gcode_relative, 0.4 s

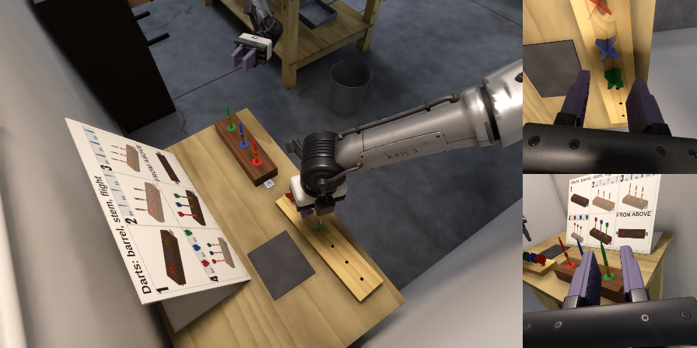R 425 -45 157, 83 54 15, 55 -84 0, 24. L 489 398 114, 0 0 -100, -96 27 0, 42. Camera 687 592 702, -21 -47 -86, -86 50 -6

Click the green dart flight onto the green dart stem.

T1 G91 G1 X-0.4 Y-0.8 Z0.5
T2 G91 G1 X-3.0 Y26.0 Z-23.9 A-0.2 B0.1 C19.0 S42.4
